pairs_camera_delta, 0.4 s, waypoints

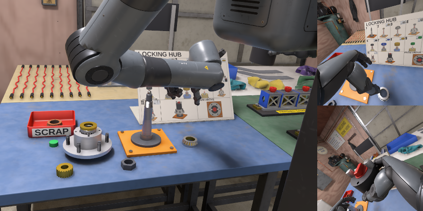R 364 -197 1030, -97 22 -8, -16 -37 92, 77, tips 10 1 123, 28 93 125, 6 95 125, -17 95 121. L 90 -28 1004, 18 76 63, 76 30 -58, 72, tips 17 -2 123, 28 -91 125, 6 -91 125, -13 -40 67. Base. Camera 505, 8 -93 -36

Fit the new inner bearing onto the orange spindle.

R: position x=+0 y=-2 z=-2 rotation rx=+0.1 ry=+0.0 rz=+0.0 grip=-15 thumb thumb_x=+8 thumb_y=+43 thumb_z=-5 index index_x=-1 index_y=-23 index_z=-1 middle middle_x=-1 middle_y=-14 middle_z=+0 ring ring_x=+1 ring_y=-6 ring_z=+0 | L: position x=+18 y=+73 z=+18 rotation rx=+0.0 ry=+0.1 rz=-0.1 grip=+1 thumb thumb_x=+0 thumb_y=+0 thumb_z=+0 index index_x=+0 index_y=+0 index_z=+0 middle middle_x=+0 middle_y=+0 middle_z=+0 ring ring_x=+0 ring_y=+0 ring_z=-1 | base forward=+0 left=+0 turn_left=+0.0
